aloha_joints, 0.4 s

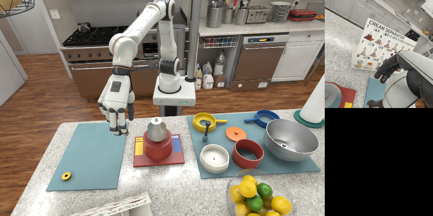R joints 17 6 96 -4 48 -26, 663 -136 1155, 0 1 -100, 99 -14 0, 60, tips 22 25 177, 33 108 178, 9 106 178, -14 57 94, -30 55 85. Torso joints 529. Base. Camera 1152 64 1653, -76 -9 -64, -9 100 -3
[0.295, 0.112, 1.678, -0.062, 0.833, -0.452, 0.44, 0.022, 0.025, 0.177, 0.033, 0.108, 0.178, 0.009, 0.106, 0.178, -0.014, 0.057, 0.094, -0.030, 0.055, 0.085, 0.529, 0.000, 0.000, 0.000]

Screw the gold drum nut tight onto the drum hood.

[0.418, 0.313, 1.527, 0.035, 0.774, -0.571, 0.34, 0.022, 0.035, 0.176, 0.033, 0.100, 0.177, 0.009, 0.100, 0.177, -0.014, 0.058, 0.091, -0.030, 0.055, 0.083, 0.529, 0.000, 0.000, 0.000]
